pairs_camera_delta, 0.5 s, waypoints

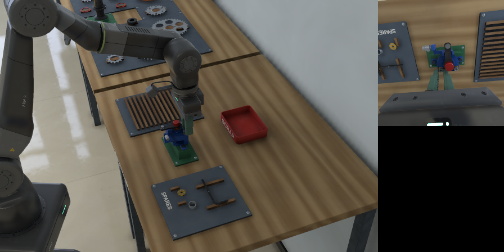R -3 6 1351, 5 77 63, -33 -58 74, 12. Base. Camera 941, -5 -77 -63

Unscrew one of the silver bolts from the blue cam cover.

position x=-1 y=+4 z=-6 rotation rx=+2.3 ry=+40.0 rz=+32.9 grip=+2 | base forward=+0 left=+0 turn_left=+0.0
